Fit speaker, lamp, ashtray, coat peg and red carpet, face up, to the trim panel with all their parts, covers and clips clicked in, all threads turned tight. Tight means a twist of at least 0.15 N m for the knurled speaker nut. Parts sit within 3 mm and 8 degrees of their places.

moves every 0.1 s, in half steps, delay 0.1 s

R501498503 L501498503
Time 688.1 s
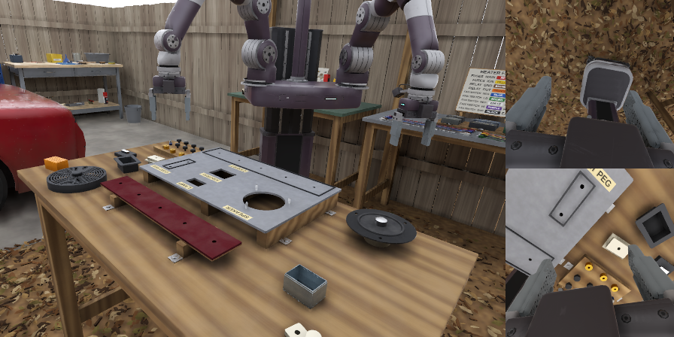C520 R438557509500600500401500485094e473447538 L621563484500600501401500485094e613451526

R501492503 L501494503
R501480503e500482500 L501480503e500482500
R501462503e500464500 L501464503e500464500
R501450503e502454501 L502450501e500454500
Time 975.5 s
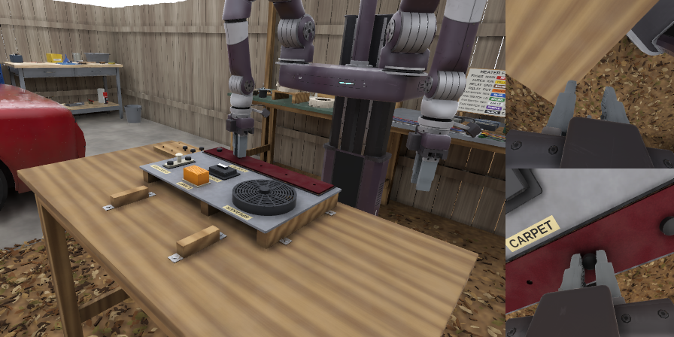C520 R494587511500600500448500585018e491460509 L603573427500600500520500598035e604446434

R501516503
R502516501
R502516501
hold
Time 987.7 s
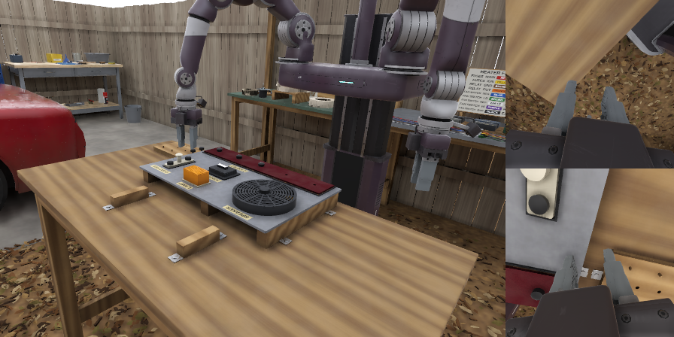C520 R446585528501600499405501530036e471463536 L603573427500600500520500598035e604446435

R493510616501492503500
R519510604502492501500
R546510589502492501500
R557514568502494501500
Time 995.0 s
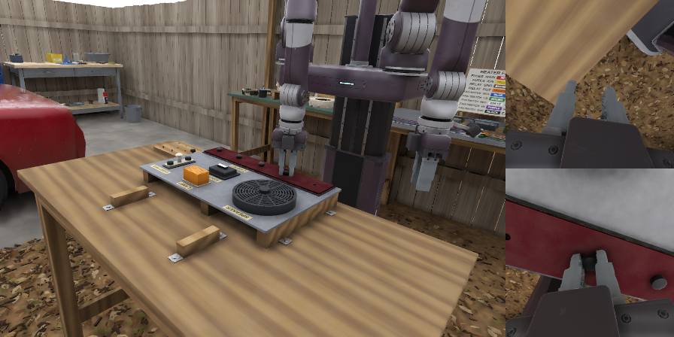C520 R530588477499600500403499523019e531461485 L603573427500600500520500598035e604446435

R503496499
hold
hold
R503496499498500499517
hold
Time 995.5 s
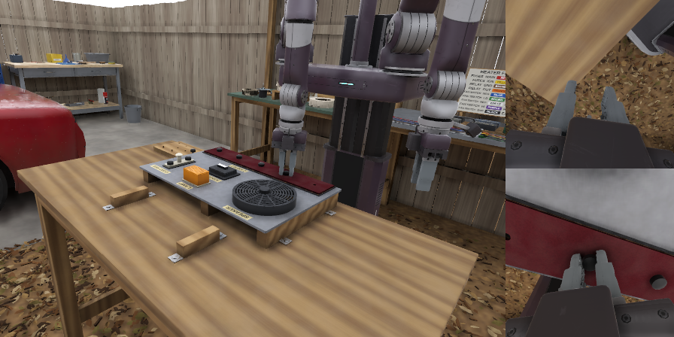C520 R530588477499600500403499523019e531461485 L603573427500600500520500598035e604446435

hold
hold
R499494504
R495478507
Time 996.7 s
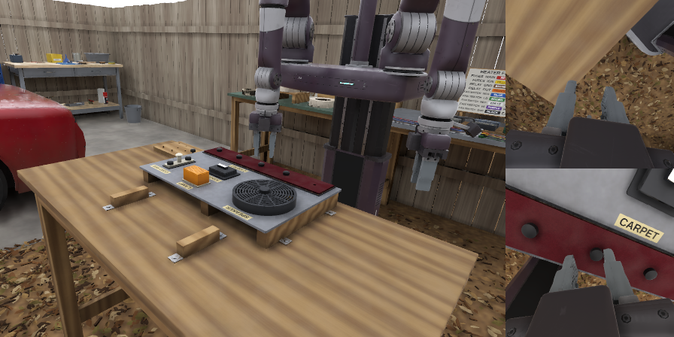C520 R509579494501600500401500516036e511453506 L603573427500600500520500598035e604446435

R425504576501494503500
R424504578501494503500
R425506576499492502500
R426506574500492500500
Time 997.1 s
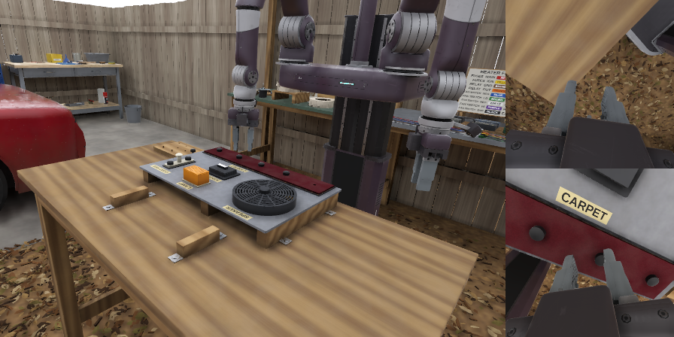C520 R492579509500600500401500511036e497453517 L603573427500600500520500598035e604446435

R426506574500494500500e445508564 Le501500498
R426504572500494500500e448508566
R422502572500494500500e454506568
R418500571499492502500e462508569
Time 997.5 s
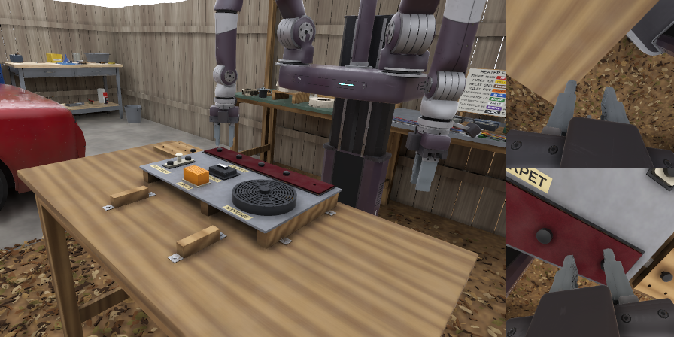C520 R476581524501600500400501506036e484454530 L603573427500600500520500598035e604446434

R418502571499492502500e469512567
R420504572500494500500e473516562 Le500500500
R423510570502494501500
R428520568501494503500
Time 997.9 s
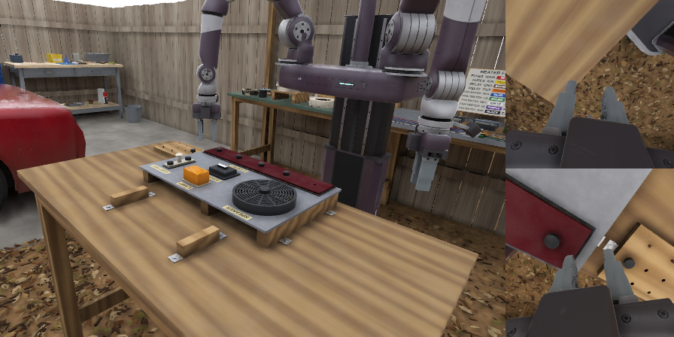C520 R459582539501600499400501501036e477458544 L603573427500600500520500598035e604446434

R438530559501494503500
R461538538
R483538517
R497524503
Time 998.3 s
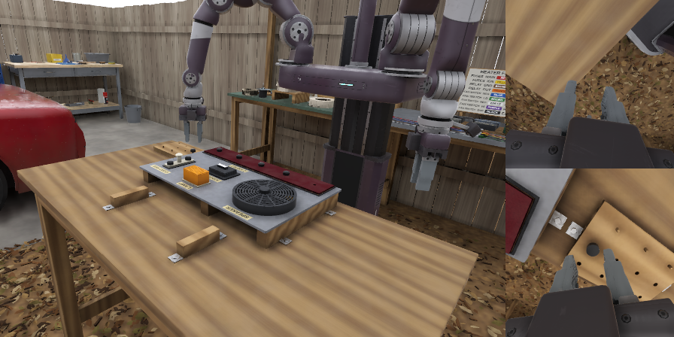C520 R448588548501600500400501497036e472466550 L603573428500600500520500598035e604446434

R502508501
R502500501
hold
hold
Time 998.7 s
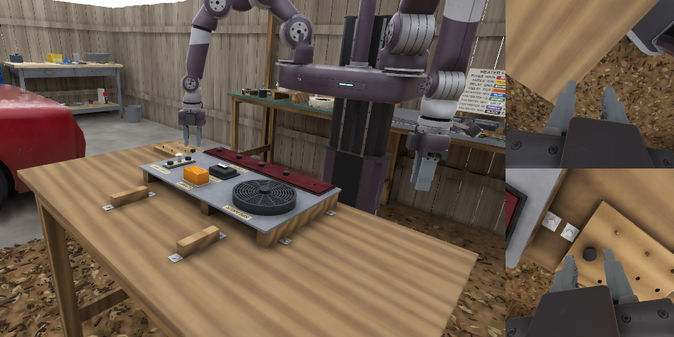C520 R448591548500600500400500497036e472467550 L603573427500600500520500598035e604446434

R502506501
R502514501
R502518501
R502518501
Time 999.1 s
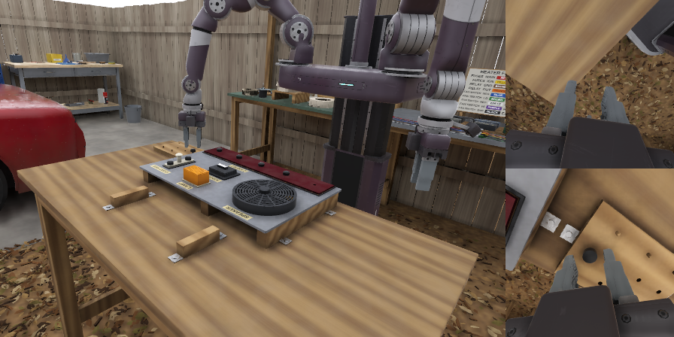C520 R448593548500600500400500497036e471470550 L603573427500600500520500598035e604446434

R502514501
R502508501
hold
hold
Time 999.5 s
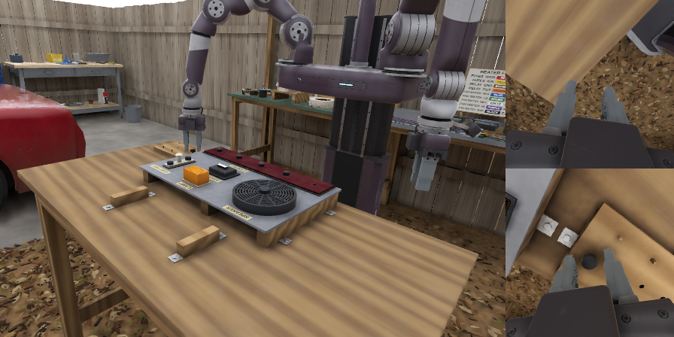C520 R448596548500600500400500497036e470472550 L603573427500600500520500598035e604446434

hold
R502498501500500500464
hold
hold
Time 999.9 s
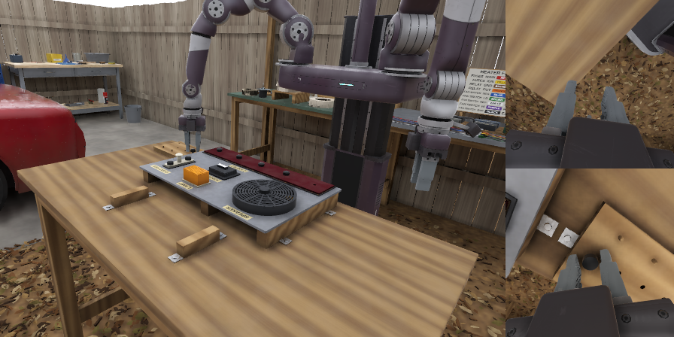C520 R448596548500600500400500497019e470472550 L603573427500600500520500598035e604446434

hold
R502486501
R502462501
R506436496
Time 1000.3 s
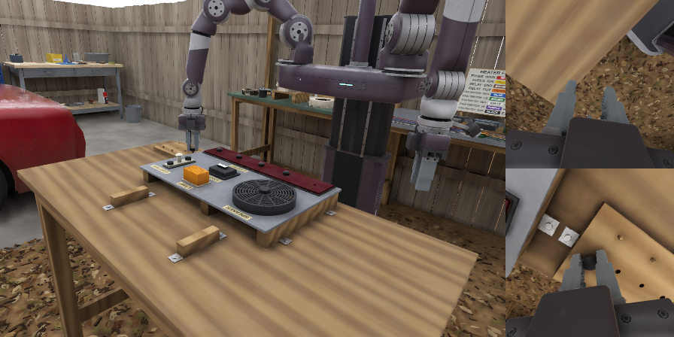C520 R448594548500600500400500497019e471471550 L603573427500600500520500598035e604446434

R518416488
R537416472
R559434450
R575456435
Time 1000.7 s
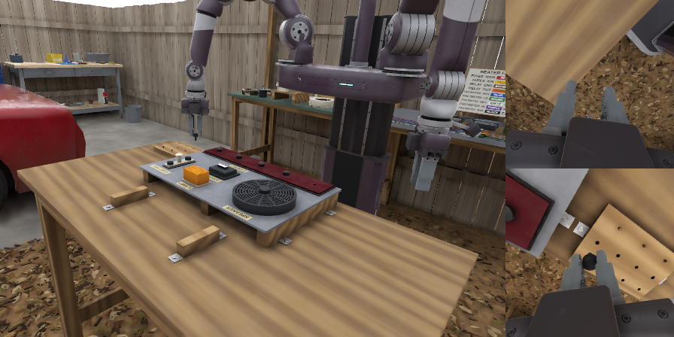C520 R455576542499600500400499497019e479453545 L603573427500600500520500598035e604446434

R583478427
R585492426
R586498424
R586500424
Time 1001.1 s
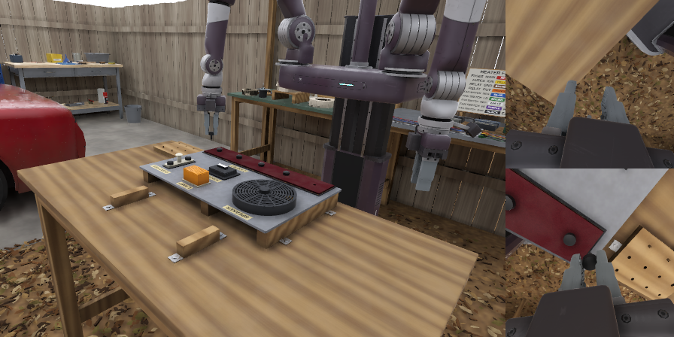C520 R472574527499600501400499497019e487448533 L603573427500600500520500598035e604446434

R586502424
R588502425
R588500425
R588500425
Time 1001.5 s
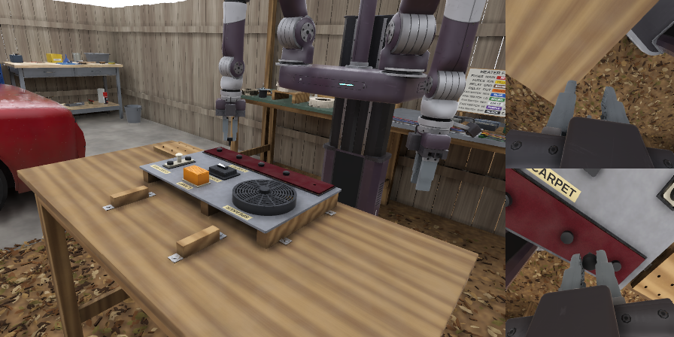C520 R490574511500600500400500497019e497447518 L603573427500600500520500598035e604446434

R585502426
R583500425
R581498425
R583496421
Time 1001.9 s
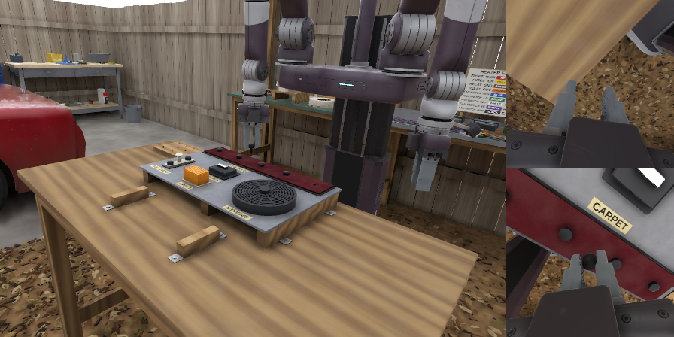C520 R508575496499600501400499497019e511448501 L603573427500600500520500598035e604446434

R583496421
R583498421
R583498421
R584498419
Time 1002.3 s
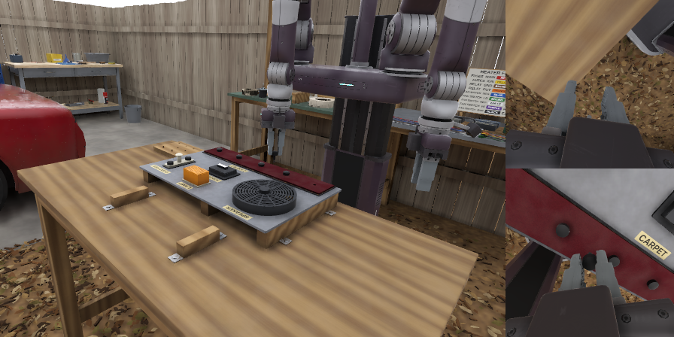C520 R526575480500600500400500497019e527448488 L603573427500600500520500598035e604446434

R584498419
R583502421
R581508427
R565518444
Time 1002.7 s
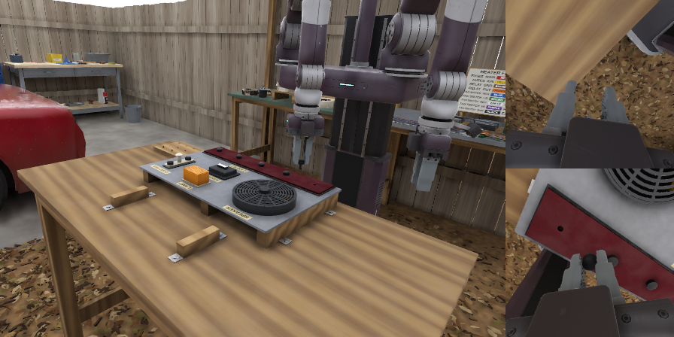C520 R543576464499600501400499497019e542451482 L603573427500600500520500598035e604446434

R539530466498500499500
R519528484
R508516497
hold
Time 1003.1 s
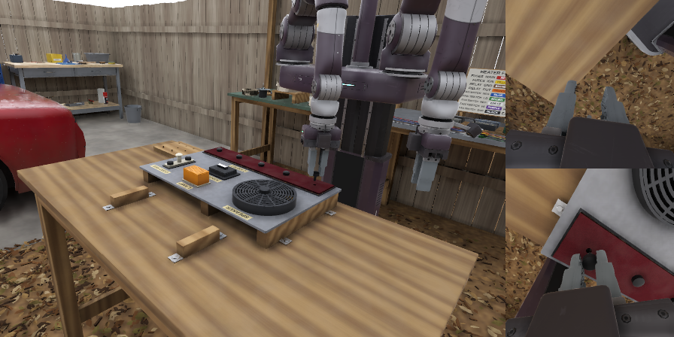C520 R548581459500600500400500497019e546457480 L603573427500600500520500598035e603446434

hold
hold
hold
R499498502
R499498504
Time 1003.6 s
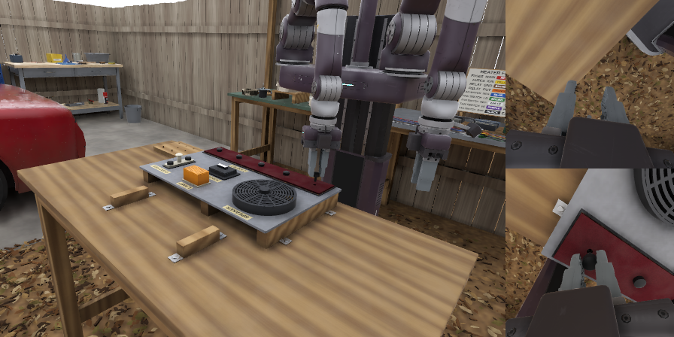C520 R549581459500600500400500497019e546457480 L603573427500600500520500598035e604446434

hold
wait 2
R500506504
R500514504
R500518504
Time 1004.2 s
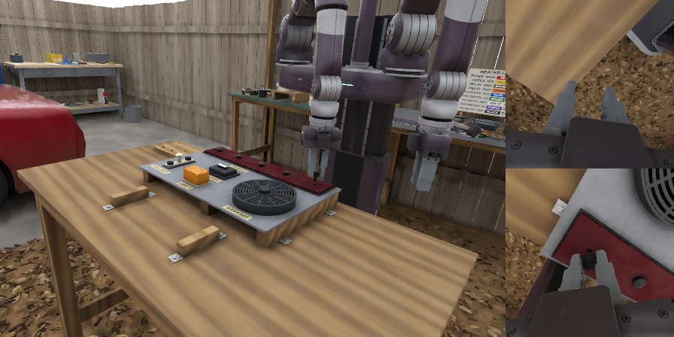C520 R548582459500600500400500497019e546458479 L603573427500600500520500598035e604446434

R501516503
R501514503
R499516502
R499516502
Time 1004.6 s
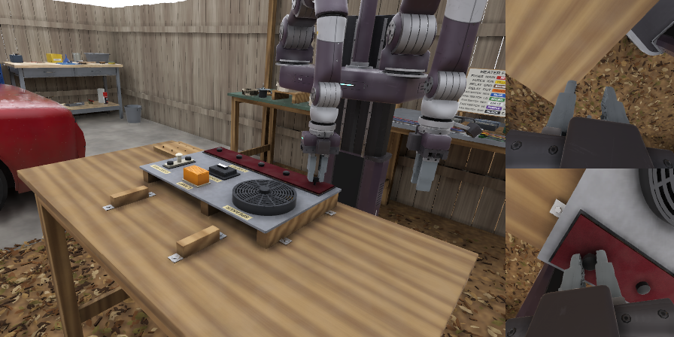C520 R549586459500600500400500497019e546462478 L603573427500600500520500598035e604446434

R499516502
R499516502
R499520502
hold
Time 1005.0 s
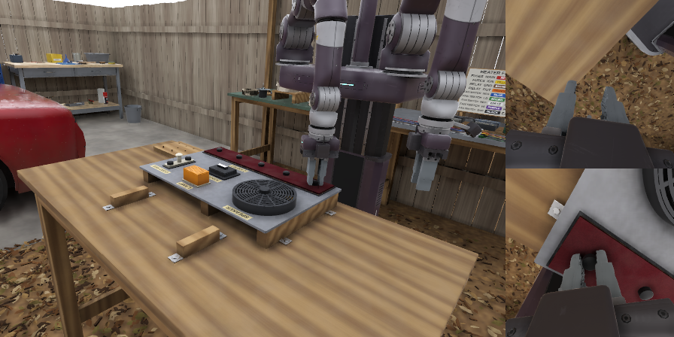C520 R549587459500600500400500497019e546463478 L603573428500600500520500598035e604446434

hold
hold
R499512502
R499506502
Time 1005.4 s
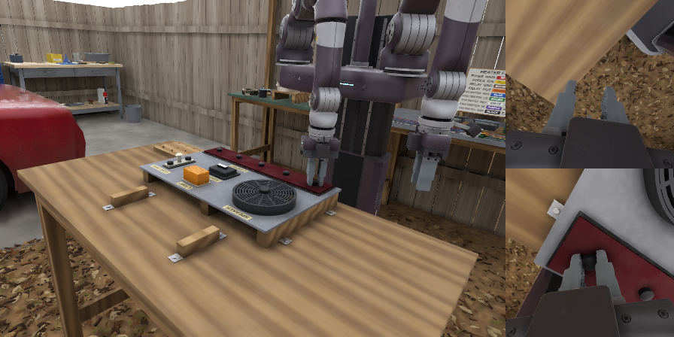C520 R549588460500600500400500497019e546463478 L603573427500600500520500598035e604446434

R499500502
R499496502
hold
hold
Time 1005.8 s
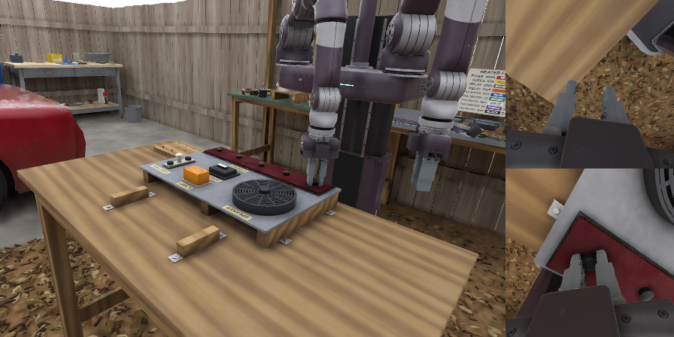C520 R549588460500600500400500497019e546463478 L603573427500600500520500598035e604446434

R500494500500500500513
hold
R501496503
hold
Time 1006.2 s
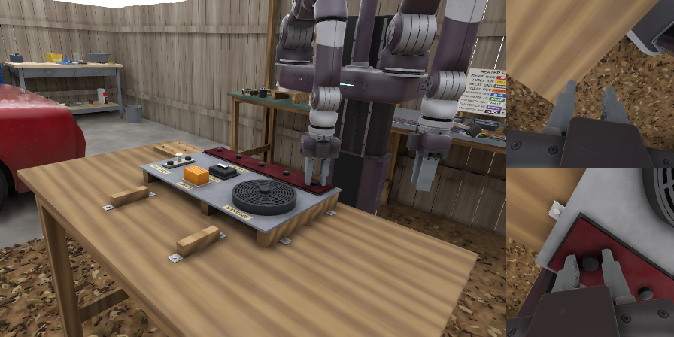C520 R549587459500600500400500497032e546463478 L603573427500600500520500598035e604446434

R500496504
R499482504
R499464504
R499440502
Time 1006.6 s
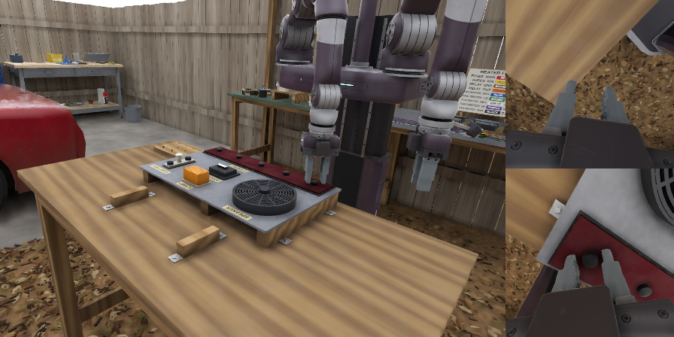C520 R549584459500600500400500497032e546459479 L603573427500600500520500598035e604446434

R501424503
R501418503
R499422502
R499436502
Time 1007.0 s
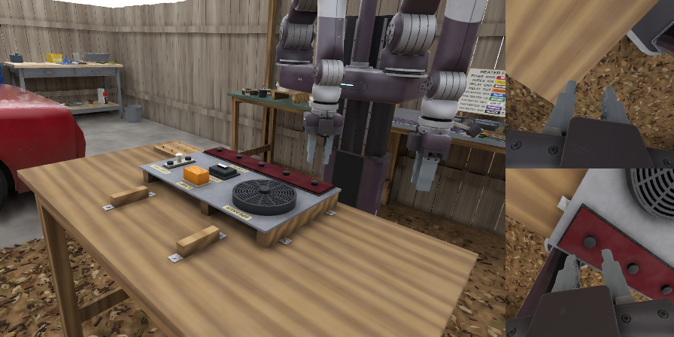C520 R549568459500600500400500497032e545445485 L603573427500600500520500598035e604446434

R499454504
R500476504
R501492503
hold
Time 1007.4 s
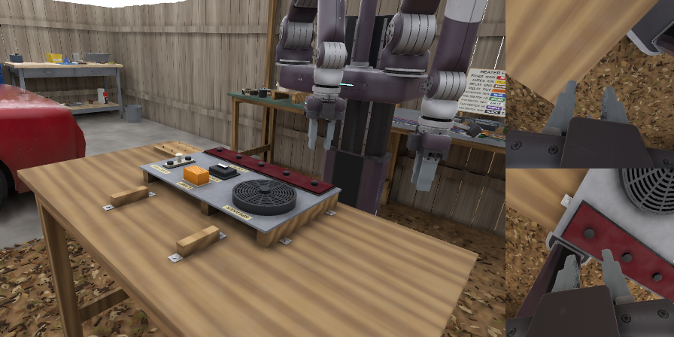C520 R549562459500600500400500497032e545441488 L603573427500600500520500598035e604446434

R499498502
hold
hold
hold
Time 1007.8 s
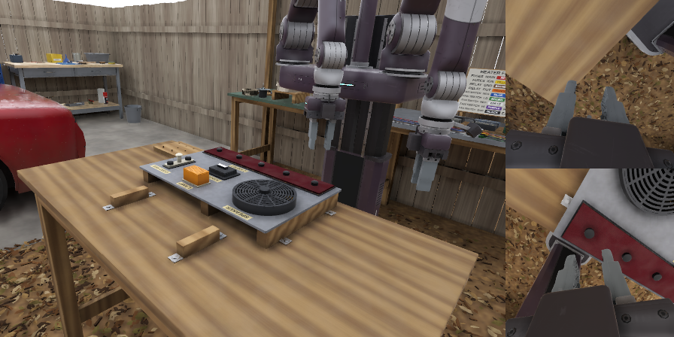C520 R549561459500600500400500497032e545441488 L603573427500600500520500598035e604446434

hold
hold
hold
hold
